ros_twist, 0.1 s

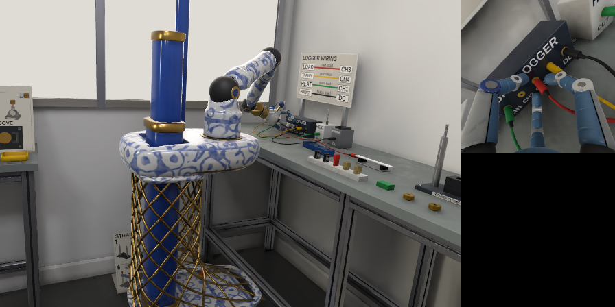R 600 304 898, 89 -29 -36, -44 -29 -85, 33, tips 0 -27 146, 21 9 144, -22 9 144. Base. Camera -556 -1273 1190, 45 86 -23, 89 -44 7

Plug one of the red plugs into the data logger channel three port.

twist: {linear: {x: -0.005, y: -0.007, z: 0.001}, angular: {x: -0.08, y: 0.00, z: 0.04}}
gripper: {position: 0.036}
thumb: {thumb_x: 0.000, thumb_y: 0.062, thumb_z: -0.043}
index: {index_x: 0.012, index_y: 0.040, index_z: 0.030}
middle: {middle_x: -0.002, middle_y: 0.030, middle_z: 0.019}
cmd_vel: {linear: {x: 0.000, y: 0.000}, angular: {z: 0.00}}
